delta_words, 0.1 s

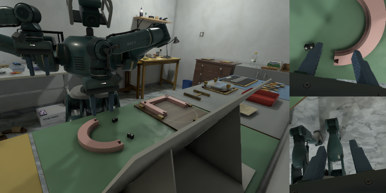R -414 153 594, 0 100 0, -93 0 -36, 41. L -137 248 481, 1 100 0, -82 1 -57, 52. Base. Camera 337, 2 36 93, 100 -6 0

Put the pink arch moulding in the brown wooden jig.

R right 0 tipaway 0 L left 29 down 6 near 45 tipnear 1 ccw 5
